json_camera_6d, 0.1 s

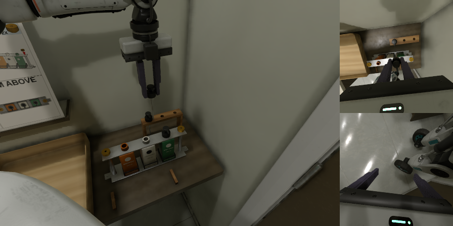R 160 953 243, -29 59 76, 11 -76 64, 128. L -61 -68 520, 0 76 65, 91 -27 31, 30. Base. Head 32 40. Camera 1370, 0 -77 -64
{"right": {"position": [0.160, 0.953, 0.243], "rotation": [-0.951, -0.268, -0.154, 0.113, -0.764, 0.635], "gripper": 0.128}, "left": {"position": [-0.061, -0.068, 0.520], "rotation": [-0.407, -0.597, 0.691, 0.913, -0.268, 0.307], "gripper": 0.030}, "base": [0.000, 0.000, 0.000], "head": [0.560, 0.699]}

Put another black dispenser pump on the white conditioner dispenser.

{"right": {"position": [0.160, 0.953, 0.243], "rotation": [-0.951, -0.269, -0.155, 0.113, -0.764, 0.635], "gripper": 0.128}, "left": {"position": [-0.076, -0.039, 0.484], "rotation": [-0.423, -0.586, 0.691, 0.906, -0.275, 0.321], "gripper": 0.000}, "base": [0.000, 0.000, 0.000], "head": [0.559, 0.699]}
